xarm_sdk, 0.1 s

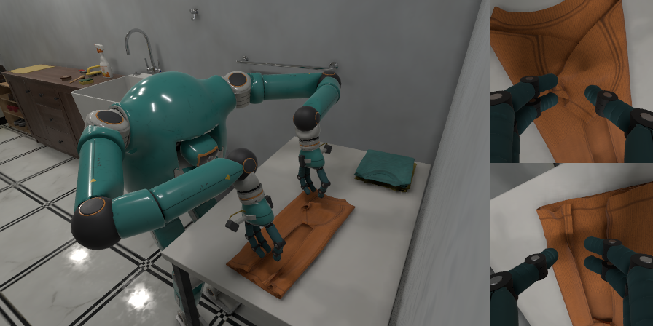R 508 -85 853, 31 2 -95, -95 7 -31, 27, tips 0 -23 145, 12 21 146, -12 21 146. L 447 199 852, 20 0 -98, 95 -23 19, 28, tips 0 23 145, 12 -22 146, -12 -22 146. Base. Camera 862 -471 1408, -64 59 -50, 70 71 -6
right.set_servo_cartesian([507.9, -84.9, 853.2, -161.9, 2.4, -93.6])
right.set_gripper_position(185)
right.move_thumb(0.0, -23.0, 145.1)
right.move_index(11.5, 21.5, 146.4)
right.move_middle(-11.5, 21.5, 146.2)
left.set_servo_cartesian([446.6, 199.1, 851.8, 169.0, -2.4, 77.0])
left.set_gripper_position(189)
left.move_thumb(0.0, 23.1, 145.2)
left.move_index(11.5, -22.1, 146.2)
left.move_middle(-11.5, -21.9, 146.4)
base.move(0.0, 0.0, 0.0)

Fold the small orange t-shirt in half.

right.set_servo_cartesian([494.6, -59.5, 858.1, -164.6, 3.5, -101.3])
right.set_gripper_position(188)
right.move_thumb(0.0, -23.2, 145.1)
right.move_index(11.5, 21.8, 146.5)
right.move_middle(-11.5, 21.8, 146.3)
left.set_servo_cartesian([451.2, 206.1, 851.7, 170.2, -3.0, 67.9])
left.set_gripper_position(191)
left.move_thumb(0.0, 23.3, 145.2)
left.move_index(11.5, -22.5, 146.3)
left.move_middle(-11.5, -21.5, 146.7)
